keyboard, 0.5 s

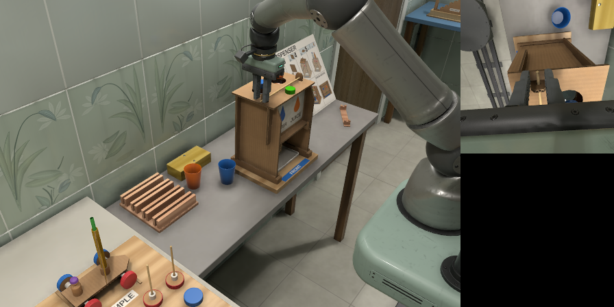R 87 569 1086, 0 100 0, -76 0 65, 20. Base. Camera 881, 0 58 82, 100 0 0

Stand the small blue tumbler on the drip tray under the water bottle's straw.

> a1 r21 s3 k1 e7 j8
